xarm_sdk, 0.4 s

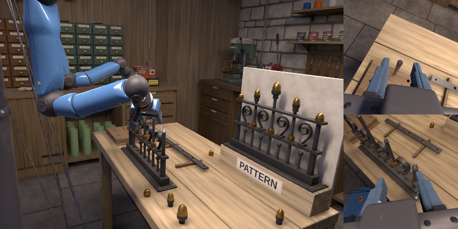R 413 -297 302, 48 60 -64, 78 -63 0, 54. L 629 355 298, 68 18 -71, 26 -97 0, 40. Base. Camera 27 -1182 573, 45 85 -25, 89 -46 3
right.set_servo_cartesian([412.7, -296.5, 301.5, -180.0, -50.1, 50.8])
right.set_gripper_position(487)
left.set_servo_cartesian([629.3, 355.5, 297.9, 180.0, -44.7, 15.0])
left.set_gripper_position(363)
base.move(0.0, 0.0, 0.0)

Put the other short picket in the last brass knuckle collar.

right.set_servo_cartesian([412.8, -296.6, 301.5, -179.9, -50.1, 50.8])
left.set_servo_cartesian([633.5, 356.3, 290.3, 180.0, -44.7, 14.9])
base.move(0.1, -0.1, 0.0)
